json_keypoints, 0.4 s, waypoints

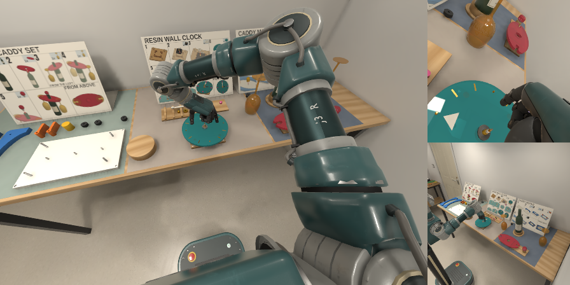R 548 -82 77, 0 -1 -100, -15 -99 1, 60, tips 15 -4 125, 15 100 125, 6 44 74, -10 40 66, -22 39 60. Base. Head -14 53. Camera 127 -20 493, 58 -14 -80, -24 -97 0
{"arm": {"points": [548.7, -81.6, 196.9, 554.3, -42.6, 76.6, 541.9, -122.0, 77.1], "thumb": [15.3, -3.6, 124.6], "index": [15.4, 99.7, 125.3], "middle": [6.3, 43.9, 73.7], "ring": [-10.0, 40.2, 65.9], "little": [-21.7, 38.9, 59.7]}, "base": [0.0, 0.0, 0.000], "head": [-0.240, 0.921]}

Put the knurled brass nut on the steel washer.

{"arm": {"points": [581.2, -67.7, 204.7, 578.3, -42.5, 84.6, 583.7, -94.1, 84.9], "thumb": [15.2, 17.3, 124.5], "index": [15.4, 78.3, 125.2], "middle": [6.3, 43.9, 73.6], "ring": [-10.1, 40.2, 65.6], "little": [-21.5, 38.8, 59.7]}, "head": [-0.238, 0.920]}
